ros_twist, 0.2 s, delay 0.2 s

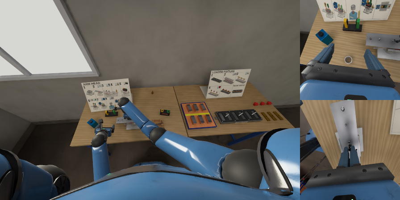R 505 141 119, 0 0 -100, 100 1 0, 8. L 429 312 142, 68 19 -71, 2 -97 -24, 94. Base. Camera 104 -6 889, 60 -4 -80, -7 -100 0

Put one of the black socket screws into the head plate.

right_twist: {linear: {x: 0.000, y: 0.000, z: 0.000}, angular: {x: 0.00, y: 0.00, z: 0.00}}
right_gripper: {position: 0.000}
left_twist: {linear: {x: 0.000, y: 0.000, z: 0.000}, angular: {x: 0.00, y: 0.00, z: 0.00}}
left_gripper: {position: 0.094}
cmd_vel: {linear: {x: 0.000, y: 0.000}, angular: {z: 0.00}}
